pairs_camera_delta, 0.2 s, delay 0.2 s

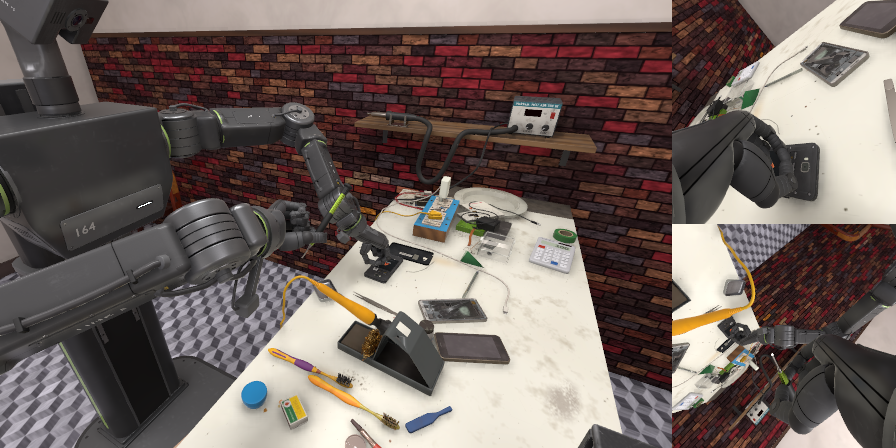R -18 16 509, 89 2 45, -44 -19 88, 0, tips 15 32 89, 15 52 91, 6 38 53, -8 35 48, -17 33 45. L 105 108 887, 4 88 48, -100 7 -5, 0, tips 15 -34 91, 17 -43 92, 6 -37 55, -8 -35 49, -18 -34 44. Camera 558, 0 -88 -48

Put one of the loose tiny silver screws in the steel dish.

R: position x=+0 y=+0 z=+0 grip=+1 thumb thumb_x=+0 thumb_y=+3 thumb_z=-1 index index_x=+1 index_y=-4 index_z=-2 middle middle_x=+0 middle_y=+0 middle_z=+0 ring ring_x=+0 ring_y=+0 ring_z=+0 little little_x=+0 little_y=+0 little_z=+0 | L: position x=-43 y=+12 z=-20 rotation rx=-1.1 ry=+23.6 rz=+10.9 thumb thumb_x=+1 thumb_y=-5 thumb_z=-3 index index_x=+0 index_y=+5 index_z=-3 middle middle_x=+0 middle_y=+0 middle_z=+0 ring ring_x=+0 ring_y=-1 ring_z=-1 little little_x=+0 little_y=+0 little_z=+0
